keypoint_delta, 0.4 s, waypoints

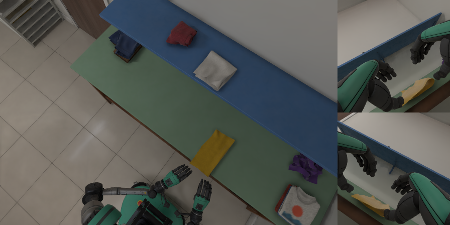R 181 1168 -89, 27 39 88, 12 -92 37, 52, tips 15 13 125, 21 80 125, 4 80 126, -13 81 122, -28 83 110. L 101 1168 -29, 77 40 49, -34 92 -21, 52, tips 15 -13 124, 21 -80 126, 4 -80 125, -12 -81 121, -28 -83 109. Base. Camera 1219, 0 96 27, 100 0 0

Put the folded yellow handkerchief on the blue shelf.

R504586503509451531499432499t500500500i500500500r500500500l500500500 L502587506531441517499439498t500500500i500500500r500501500l500500500 B500500500
